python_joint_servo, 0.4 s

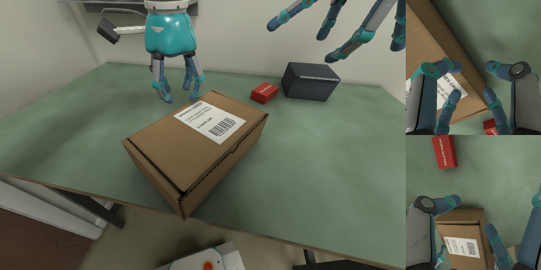R joints 78 85 -77 140 78 -74 -79, 360 -291 994, 26 -1 -97, -87 42 -24, 48, tips 0 -31 123, 96 0 108, 0 30 123, -96 0 109. L joints 82 10 -74 74 -100 87 124, 433 -49 907, -1 0 -100, 70 71 -1, 49, tips 0 29 123, 28 0 123, 0 -34 124, -28 0 123. Torso joints 469. Base. Head -16 46. Camera 154 -22 1063, 67 -19 -72, -27 -96 0
right.servo_j([1.368, 1.478, -1.348, 2.447, 1.362, -1.293, -1.382])
right.gripper.move(0.048)
right.move_thumb(0.000, -0.031, 0.123)
right.move_index(0.096, 0.000, 0.108)
right.move_middle(0.000, 0.030, 0.123)
right.move_ring(-0.096, 0.000, 0.109)
left.servo_j([1.424, 0.180, -1.291, 1.288, -1.748, 1.515, 2.156])
left.gripper.move(0.049)
left.move_thumb(0.000, 0.029, 0.123)
left.move_index(0.028, 0.000, 0.123)
left.move_middle(0.000, -0.034, 0.124)
left.move_ring(-0.028, 0.000, 0.123)
torso.move(0.469)
base.move(0.000, 0.000, 0.000)
head.move(-0.278, 0.804)

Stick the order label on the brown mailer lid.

right.servo_j([1.353, 1.638, -1.330, 2.308, 1.556, -1.272, -1.713])
right.gripper.move(0.059)
right.move_thumb(0.000, -0.038, 0.123)
right.move_index(0.096, 0.000, 0.109)
right.move_middle(0.000, 0.037, 0.123)
right.move_ring(-0.096, 0.000, 0.108)
left.servo_j([1.424, 0.115, -1.311, 1.401, -1.768, 1.525, 2.332])
left.gripper.move(0.044)
left.move_thumb(0.000, 0.028, 0.123)
left.move_index(0.029, 0.000, 0.123)
left.move_middle(0.000, -0.029, 0.124)
head.move(-0.276, 0.804)
